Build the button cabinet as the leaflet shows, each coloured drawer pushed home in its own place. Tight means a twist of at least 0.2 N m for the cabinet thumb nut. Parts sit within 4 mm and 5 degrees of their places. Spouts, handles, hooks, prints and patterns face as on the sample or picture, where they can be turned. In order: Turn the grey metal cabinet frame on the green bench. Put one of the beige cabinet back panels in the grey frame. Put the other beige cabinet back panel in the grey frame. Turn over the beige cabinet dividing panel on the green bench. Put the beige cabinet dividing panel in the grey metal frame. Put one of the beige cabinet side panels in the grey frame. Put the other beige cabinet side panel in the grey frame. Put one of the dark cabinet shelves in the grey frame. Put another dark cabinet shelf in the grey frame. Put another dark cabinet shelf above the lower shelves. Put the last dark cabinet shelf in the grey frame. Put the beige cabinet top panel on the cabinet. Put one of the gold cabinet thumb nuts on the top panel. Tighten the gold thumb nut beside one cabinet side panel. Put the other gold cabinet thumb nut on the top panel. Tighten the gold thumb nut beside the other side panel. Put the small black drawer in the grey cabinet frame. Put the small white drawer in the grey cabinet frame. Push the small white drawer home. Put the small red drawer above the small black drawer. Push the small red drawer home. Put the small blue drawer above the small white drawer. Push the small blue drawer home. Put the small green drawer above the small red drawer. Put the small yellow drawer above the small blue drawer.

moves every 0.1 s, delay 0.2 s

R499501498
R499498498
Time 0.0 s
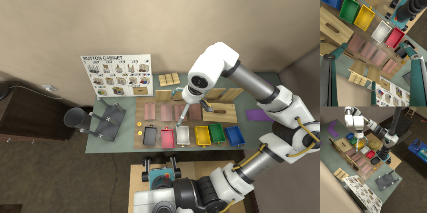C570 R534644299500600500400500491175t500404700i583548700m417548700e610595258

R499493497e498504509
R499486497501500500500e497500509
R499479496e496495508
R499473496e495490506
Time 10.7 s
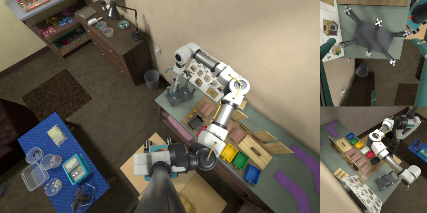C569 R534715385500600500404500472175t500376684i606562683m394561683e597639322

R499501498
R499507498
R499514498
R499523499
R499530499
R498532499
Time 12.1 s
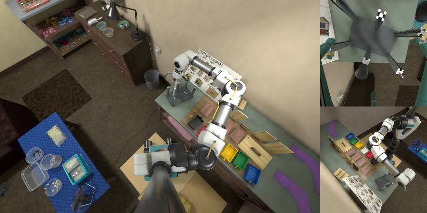C569 R534730385500600500404500472175t500375683i607562682m393562682e597646323

R498500497500497500500
R497500496500495500500
R497500496500494500500
R497500496500494499500
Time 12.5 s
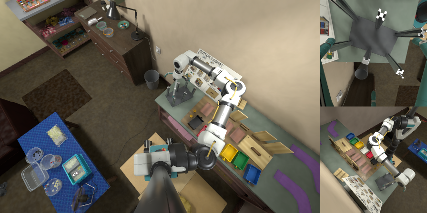C569 R534730385500600500404500470175t500375683i607562682m393562682e597646323

R497500497500493499500
R496500497500493500500i502500499
R495500497500491500500
R495500497501489500500i506501497
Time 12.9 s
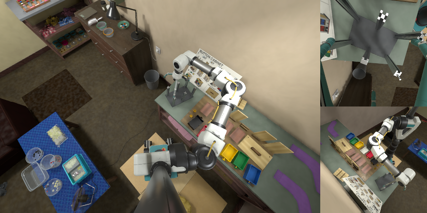C569 R534730384500600500406500465175t500375683i604562684m393562682e597646323

R494500496501487500500
R493500496501484499500i510500495
R493500495501481499500t500502501i512500494
R492501494501479499500t500503501i515500493
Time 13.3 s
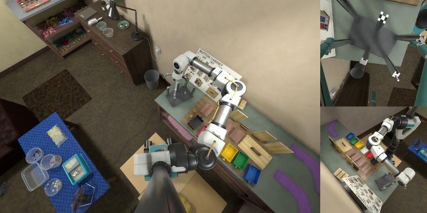C569 R533730384500600500408499461175t500374682i601562685m393562682e597647323

R492501493501477499500i517500492
R493501491501475499500t500504501i520501490
R493501491501474499500i523501488
R494502490502473499500t500503501i527502486
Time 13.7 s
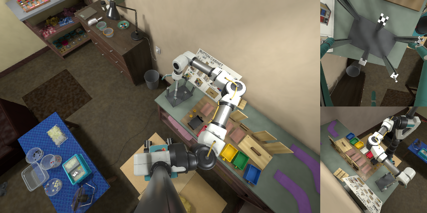C569 R532730382499600499414499450175t500374682i594564688m393562682e597647323

R495502490502472499500i533499484
R496502489502472499500t500501500i536499482e505500497
R497502489502471499500i539499480
R498502489501471500500t500499500i540499478
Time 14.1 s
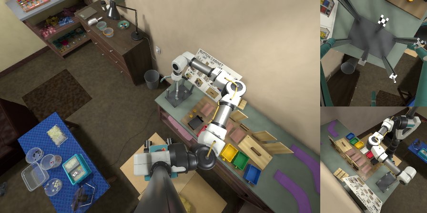C569 R531730380500600499423499437175t500377683i591565688m393562682e598647323

R500502489501471500500i542499476
R501501489501471500500i540502475
R502501490501471500500i540502474
R501500491500471500500t500499499i538504474
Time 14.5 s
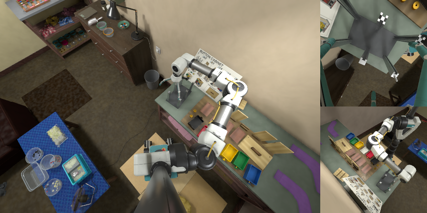C569 R531730378500600500433500426175t500376683i598562687m393562682e599646322

R501500491499471499500i537505474
R501500491499471499500i535506474
R501500490499472499500t500498499i532509474
R501499490499472499500t500497499i531509474
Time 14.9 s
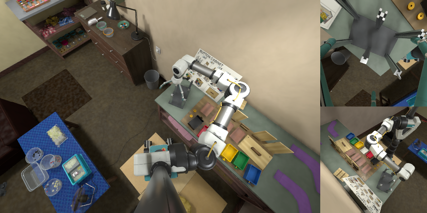C569 R532730375500600501450501414175t500377683i609557683m393562682e602646321

R501500489499473499500t500497498i531510473
R502499490499473499500i532511473
R503499490499473499500i532513473
R504499489499473499500
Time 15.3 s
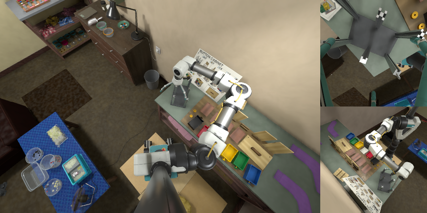C569 R532730372499600501466501406175t500375683i608556683m393562682e603646319

R504499489499473498500i532514473
R505500489499473498500i533514472
R505500489500473498500i534515471
R507501489500473499500t500496498i534514468
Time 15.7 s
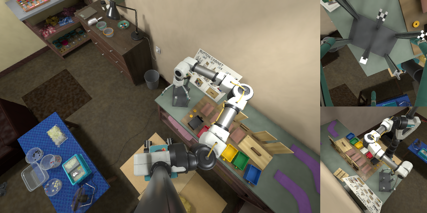C569 R534730370499600501483501401175t500376683i606558684m393562682e606647317

R510502489500473499500i536514463
R511502489500473500500t500495497i534511465
R511503490501473500500i531507468e512501490
R511503490501473499500t500495497i527504472
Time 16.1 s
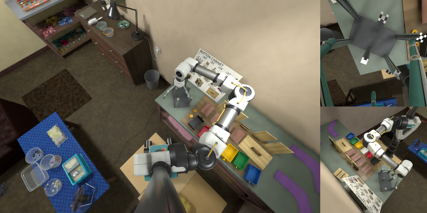C569 R536729367500600499501499400175t500377684i603562691m393562682e608647317

R512503491501474500500i525500474
R512503492501473500500i525499475
R513503492502473501500i527498474
R512503493502473502500i527497474
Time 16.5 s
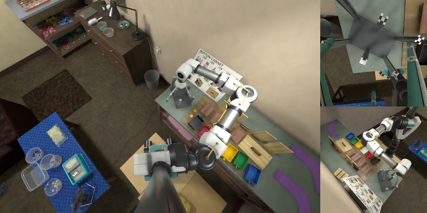C569 R539729365501600499517498402175t500374682i596562694m393562682e611646315

R511500493501473501500t500500499i528497480
R509501494501474500500t500501500i534500480
R508501495500474500500t500502500i540503478
R507501495500475500500i545505476
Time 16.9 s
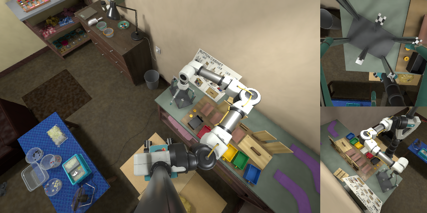C569 R543730362501600500534500406175t500373682i588557687m393562682e614647312

R506501495500475500500i547507474
R505501495500477500500t500499499i546509472
R503501496500482500500i546512470
R499501498500488499500i546514469
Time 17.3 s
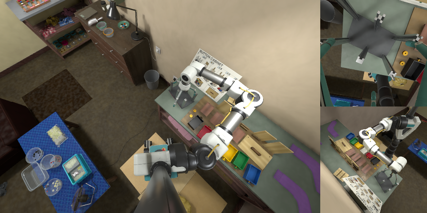C569 R545730361500600500548500412175t500376683i596553686m393562682e616648309

R496501501500494499500t500497498i544515467
R494502503500498499500i540515465
R495503503500499500500t500492496i537516461
R495502504499500498500t500490495i530517466
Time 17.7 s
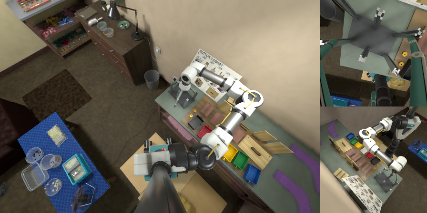C569 R545730361499600501550501413175t500381685i611551689m393562682e617648309

Rt500487493i523516471
Rt500484491i515515476
Rt500486491i508513480
Ri504505484
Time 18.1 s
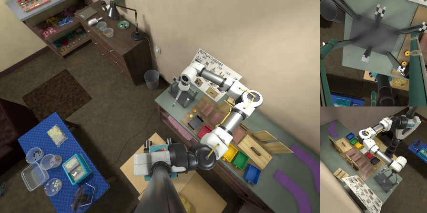C569 R543730362498600501548502412175t500375682i620553683m393562682e616648309

Rt500495496i506509483
Ri502510485
Rt500495496i501513493
Rt500500499i503511497
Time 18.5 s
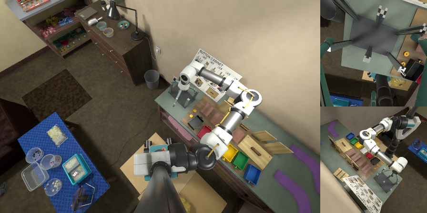C569 R543730362500600500549500413175t500373682i609552683m393562682e615648310

Rt500501501i505507497
Rt500501500i504503498
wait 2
Rt500500501i499500501m501500501
Rt500507505i494497506m507496506
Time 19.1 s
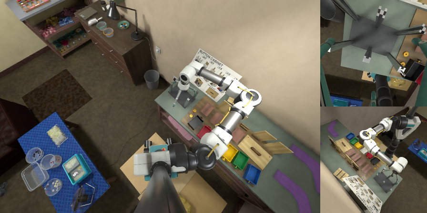C569 R543730362500600500549500413175t500377683i607561682m393562682e614648310

Rt500517511i485492512m515491512
Rt500523513i480488514m520488514
Rt500519510i483490511m517490511
Rt500510505
hold
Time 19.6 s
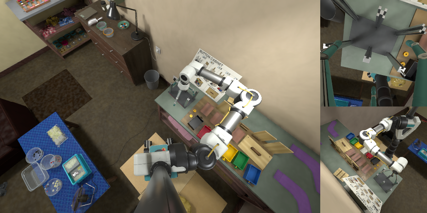C569 R543730362500600500549500413175t500394694i593554694m407554694e614648310

hold
hold
R499492499t500506500i495497500m505497500
R499483499t500512500i490494500m510495500
R499468499t500512500i490494500m510494500
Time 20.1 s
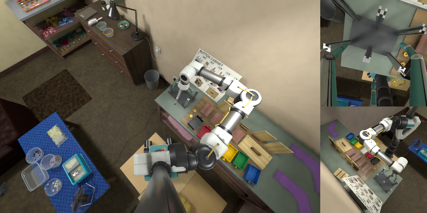C569 R543730362500600500549500413175t500403699i584548700m417548699e614648310

R502459497500501500500t500512500i490495500m510494500
R520461489500507500500t500512500i490495500m510494500e519488478
R541471482501514500500t500512500i490495500m510495500e532495463
R561484474501520500500t500512500i491494500m510495500e542502448
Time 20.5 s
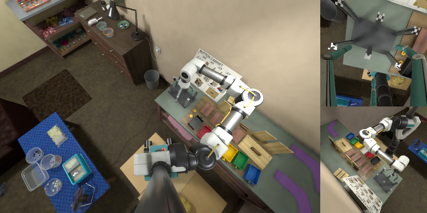C569 R543722362500600500549500413150t500419700i571541700m429541700e615645310

R572493469500523500500t500512500i491494500m510494500
R576498468500525499500t500512500i490494500m510494500
R577500467500526499500t500512500i490494500m510494500
R577500467500526499500t500512500i490494500m510494500
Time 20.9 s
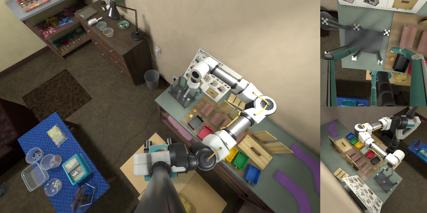C569 R560715355500600501533501405119t500436699i558533700m443533700e626644296

R577500467501525499500t500512500i490494500m510494500
R577500467501525499500t500512500i490494500m510494500
R577500467501525499500t500512500i490494500m510494500
R577501467500526499500t500512500i489494500m510494500
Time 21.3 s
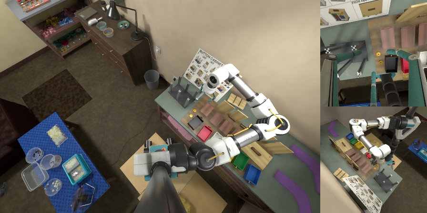C569 R584714346501600502505502400087t500452700i545526700m456525700e637649274

R577501467500526499500t500512500i489494500m511494500
R578501467500526499500t500512500i489494500m511494500e504518445
R578500466501526499500t500505500i489494500m511494500e501520450
R578500466501526500500t500505500i495497500m505497500
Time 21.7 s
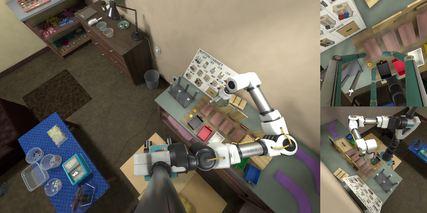C569 R606714337501600502480502402060t500466700i533519700m467519700e642655253

R577500467501525500500i495497500m504497500
R576501468501525500500t500504499i495497499m504497499
R572501469501524499500t500509497i488493496m512493496
R559506474501520499500t500500501i499500500m501500500e498505485
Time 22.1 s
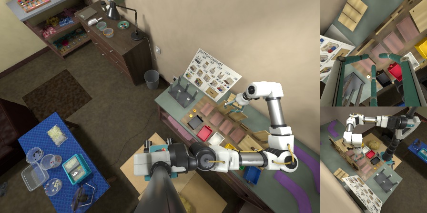C569 R635715326502600503450503413036t500477700i522513700m479512700e642661236

R543510480500514499500t500497501i503502501e498506490
R525512488500508499500
R511510495500504499500
hold
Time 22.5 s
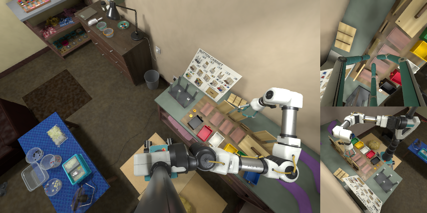C569 R655716318502600503432504427028t500479699i517510699m483510699e641664228

hold
R499501499
hold
hold
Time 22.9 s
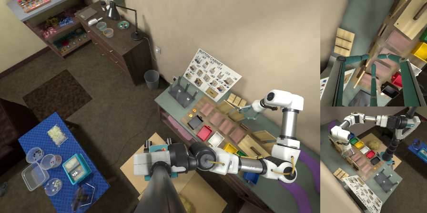C569 R658719317503600503429504430031t500478699i519511699m481511699e641665227

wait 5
R498500499
hold
hold
R498506500t500504500i496498500m504498500
R499512501500500501500
R500518502t500504500i496498500m504497500
R501521503499500502500t500504500i497498500m504497500
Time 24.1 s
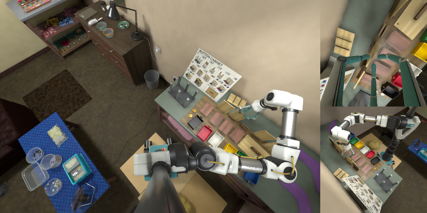C569 R658720317503600503429504430026t500480699i517510699m483510699e641665227

R501518502t500504500i497498500m504498500
R501513501t500504500i497498500m504498500
R500507500t500504500i497498500m504498500
Rt500504500i497498500m504498500
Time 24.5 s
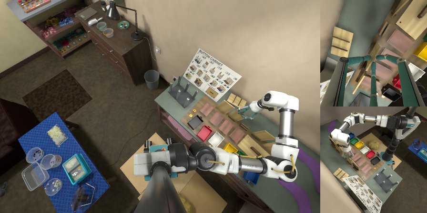C569 R659726318501600502429502430015t500486699i513507699m489507699e641665228

Rt500504500i497498500m504498500
Rt500499500i497498500m504497500
Ri501500500m504496500
Rm505496500
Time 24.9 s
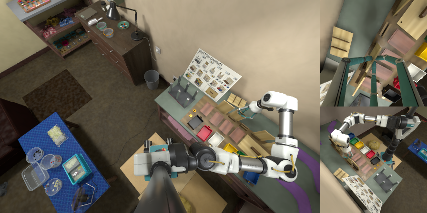C569 R659727319501600502429502430008t500489700i509506699m493505700e641664228

Rt500509497i492495497m508495496
Rt500517494i482490492m515491491
R498500499t500522492i477487489m520486488
Rt500519493
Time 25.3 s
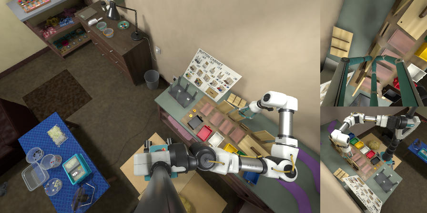C569 R659727319501600502429502430003t500489699i507504698m497504699e641664228

hold
Rm519485489
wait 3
Re502490506
Re503483507
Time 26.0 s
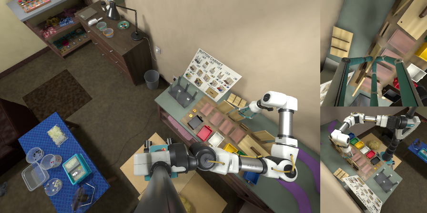C569 R659727319501600502429502430001t500490698i505504698m497504699e641664228

Re503480506
hold
Rm519484489
hold
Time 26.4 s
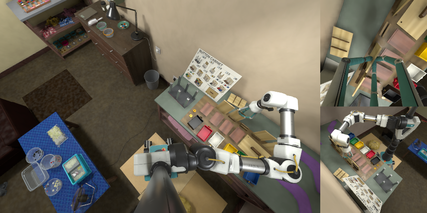C569 R659727318501600502429502430001t500490698i505504698m497504699e641661227

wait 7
Rm518483489
hold
hold
hold
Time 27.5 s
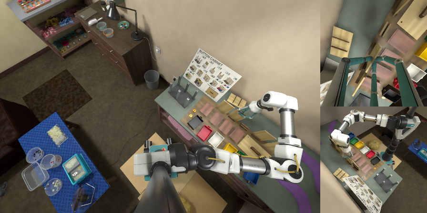C569 R659727319501600502429502430001t500490698i505504698m497504699e641659227

hold
R498492499
R497482498
R494466493500501500500
R487453487500502500500
R473447479499503501500
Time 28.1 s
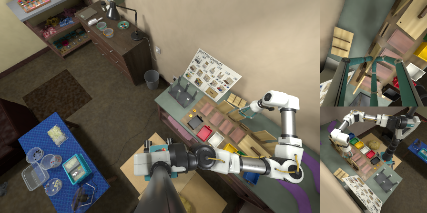C569 R659724318501600502429502430001t500490698i505504698m497503699e641659227

R457446476499505501500e495445485
R442450486e485390489
R430453500498504501500e474353502
R415450517e478370521
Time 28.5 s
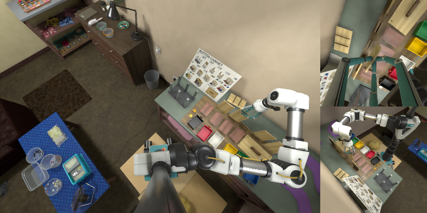C569 R652709313501600502427502432001t500490698i505504698m497503699e641657224

R399446533e483392541
R387446545
R383451550m518482489e493442572
R389458548e497466576
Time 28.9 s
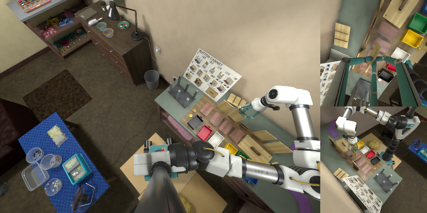C569 R639699314501600502424502435001t500490698i505504698m497503699e637634220

R404465541e496480571
R421469535e491479562
R429471534501501501500e482470557
R432473540e474463558
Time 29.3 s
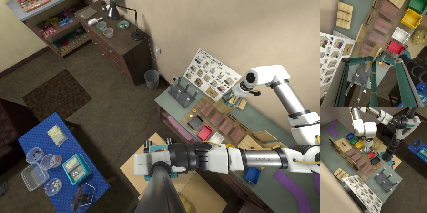C569 R608685328501600499425501434001t500490699i505504698m497503699e635617240

R433476548e465459562
R438483557
R446491566
R455499573
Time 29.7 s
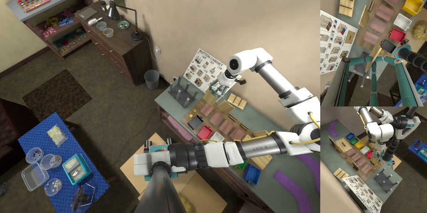C569 R587677341501600499424501435001t500490699i505504698m497503699e627604258

R464506577
R473512570e467510567
R481519554e481521554
R490521534
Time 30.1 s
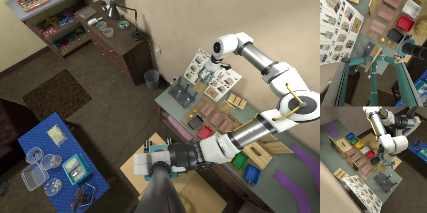C569 R573677363501600499424500435001t500490699i505504698m497503699e611593279

R496518517
R498511506
hold
Rm517482489
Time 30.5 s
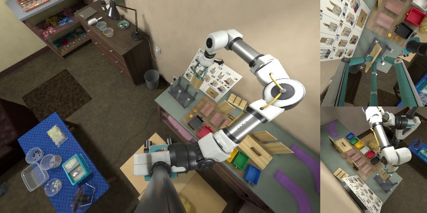C569 R569683374500600500424500435001t500490699i505504698m497503699e606597292

hold
hold
hold
hold
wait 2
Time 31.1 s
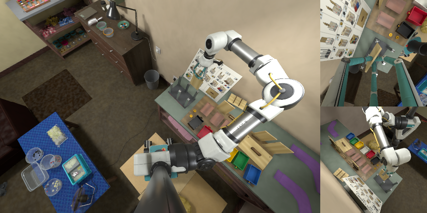C569 R569683375500600500424501435001t500490699i505504698m497503699e606598292

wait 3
R499500498
hold
hold
R499504499500499500500
R499507500500497500500
R498509500
R498508499
R498506499
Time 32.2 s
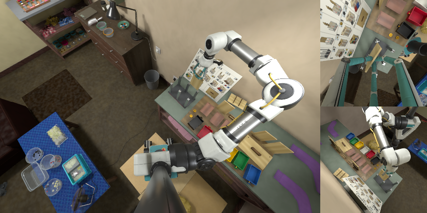C569 R569684375500600500425501434001t500490699i505504698m497503699e606598293

R499505498
R499505499m516481489
R499505499
R499504499
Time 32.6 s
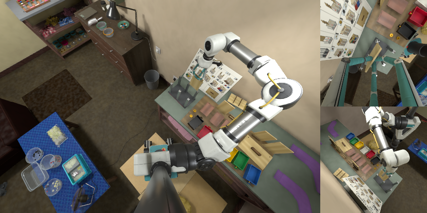C569 R569687375500600500426500433001t500490699i505504698m497503699e606599293

R499504498
hold
hold
hold
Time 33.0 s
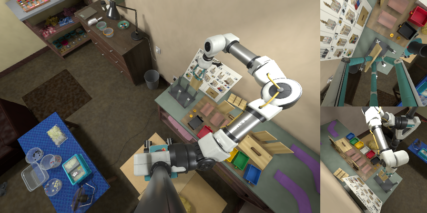C569 R569688375500600500426500433001t500490699i504504698m497503699e606599293

hold
R498506498500499500500
R498513498500498500500
R498521498
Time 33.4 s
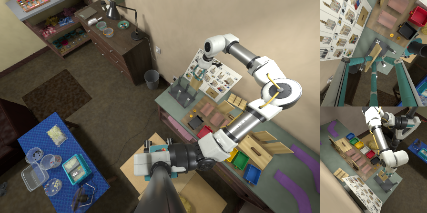C569 R569688375500600500426501433001t500490699i504504698m497503699e606599294

R499527498500498500500
R499537498
R499547498
R499556499e505526518
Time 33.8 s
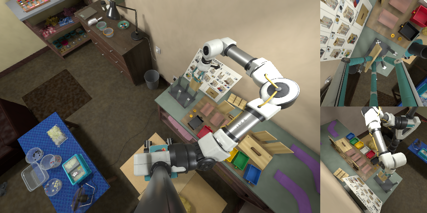C569 R569695375500600500428500431001t500490699i504504698m496503699e607601295

R499559499e504528520
R499556498e504528519
R499550498e502525517
R498538498e502522514
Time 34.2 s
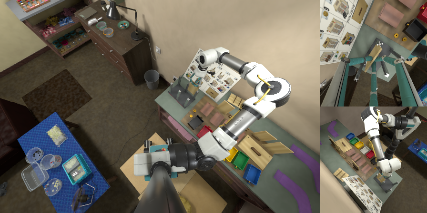C569 R569712375501600500428500431001t500490699i504504698m496503699e607606299

R499527498e502519511
R499517498
R499511498
R499507498
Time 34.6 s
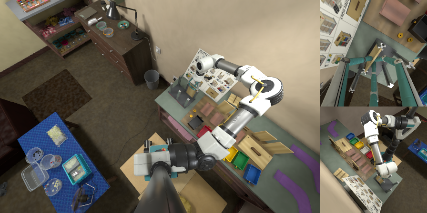C569 R569724375500600500428500431001t500490699i504504698m496503699e607611303

hold
hold
hold
Rt500510497i490494496m509491496
